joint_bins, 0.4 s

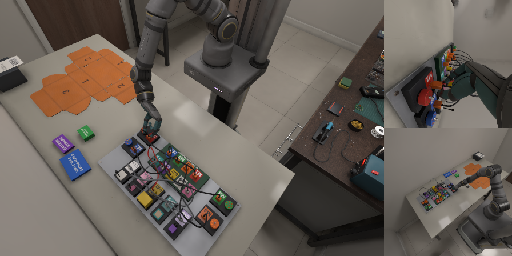R joints 20 43 9 111 -92 -50 -19, 525 58 60, 66 18 -73, -12 98 13, 12, tips 13 22 105, 13 56 105, 5 37 62. Torso joints 580. Base. Camera 748 437 696, -45 -36 -82, -67 74 5

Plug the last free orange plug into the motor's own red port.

126 128 129 126 129 129 130 10 128 133 128 128 124 128 128 128 128 128 128 128 128
